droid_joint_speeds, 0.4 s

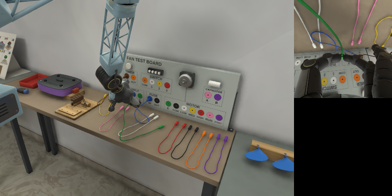R joints 49 58 29 125 -2 -34 -116, 694 -193 90, 67 -1 -75, 17 98 14, 4, tips 0 -17 159, 30 94 177, 0 10 161, -30 95 177. Torso joints 645. Camera -171 -590 601, 84 29 -45, 34 -94 2

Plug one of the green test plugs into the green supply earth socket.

[-0.25, 0.14, -0.04, -0.39, 0.13, 0.19, 0.01, 1.00, 0.000, 0.000, 0.000, 0.000, 0.000, 0.000, 0.000, 0.000, 0.000, 0.000, 0.000, 0.000, -0.004]
